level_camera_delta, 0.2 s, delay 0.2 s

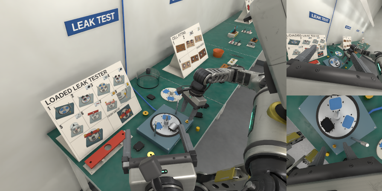R 224 616 605, -17 98 -11, -42 2 91, 55. L 31 317 248, -6 7 100, 99 -8 7, 110. Base. Camera 708, 1 64 77, 100 -1 0

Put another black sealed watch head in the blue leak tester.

R576526563504567489500 L500500500 B500500500
